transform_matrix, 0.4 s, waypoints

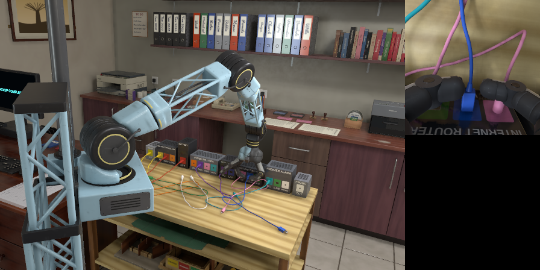R 748 377 847, -6 4 -100, -74 67 7, 15, tips 0 -20 158, 30 124 157, 0 18 160, -30 125 157. Base. Camera -9 -986 1565, 33 89 -31, 94 -34 4
matrix: -0.676 -0.735 -0.055 0.748 -0.737 0.674 0.043 0.377 0.005 0.070 -0.998 0.847; gripper: 0.015; thumb: 0.000 -0.020 0.158; index: 0.030 0.124 0.157; middle: 0.000 0.018 0.160; ring: -0.030 0.125 0.157
base: 0.000 0.000 0.000

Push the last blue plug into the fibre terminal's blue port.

matrix: -0.701 -0.711 -0.052 0.743 -0.713 0.700 0.045 0.365 0.005 0.069 -0.998 0.879; gripper: 0.020; thumb: 0.000 -0.023 0.158; middle: 0.000 0.020 0.160; ring: -0.030 0.124 0.156
